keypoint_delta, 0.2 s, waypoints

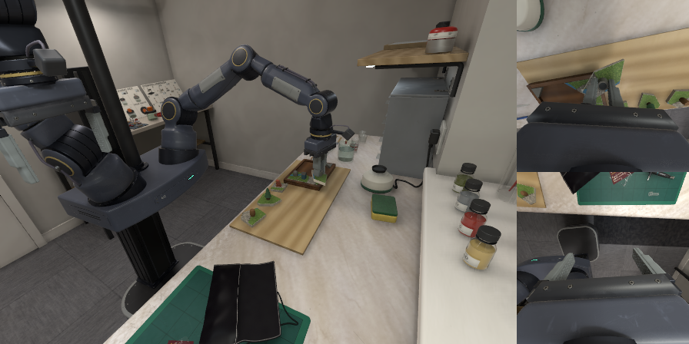R -330 135 358, 0 100 0, -42 0 -91, 110. L 173 378 691, 0 100 0, -74 0 -67, 18. Base. Camera 1253, -4 47 88, 100 9 0

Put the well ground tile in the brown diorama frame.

R500500501501500499501500499 L508499541524501508473500496 B500500500
